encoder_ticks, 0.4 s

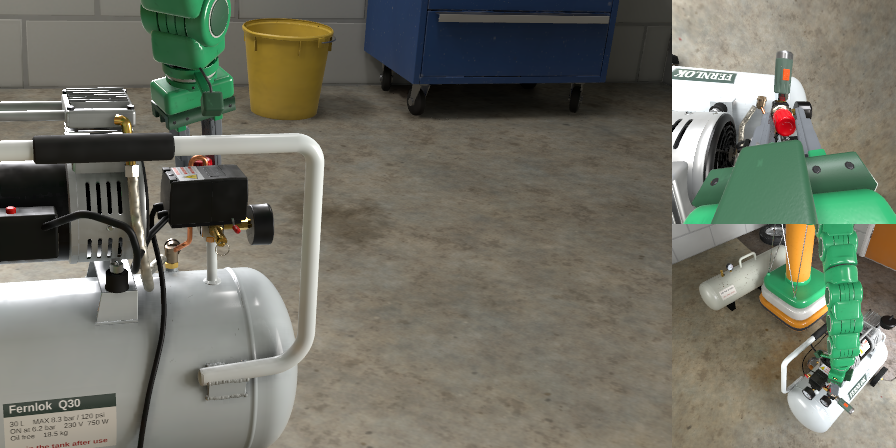R joints 44 36 -3 3 1 14 -56, 712 -540 444, 22 -13 -97, 26 -95 19, 33. Camera -564 -289 884, 88 -31 -37, -31 -95 7
2547,2463,2019,2086,2055,2210,1408,33

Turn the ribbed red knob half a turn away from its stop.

2434,2467,2095,2079,2139,2217,1757,21
